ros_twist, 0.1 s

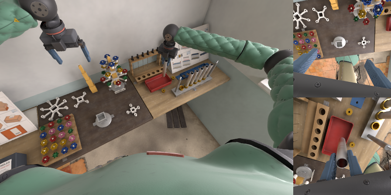R 754 -210 240, 0 0 -100, -58 -81 0, 25. L 587 253 464, 0 0 -100, 0 -100 0, 110. Base. Camera 134 -7 840, 52 -6 -85, -12 -99 0

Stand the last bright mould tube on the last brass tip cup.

right_twist: {linear: {x: -0.108, y: -0.205, z: 0.009}, angular: {x: 0.01, y: -0.01, z: -0.22}}
right_gripper: {position: 0.000}
left_twist: {linear: {x: -0.001, y: -0.005, z: 0.001}, angular: {x: 0.00, y: 0.00, z: 0.00}}
left_gripper: {position: 0.110}
cmd_vel: {linear: {x: 0.000, y: 0.000}, angular: {z: 0.00}}
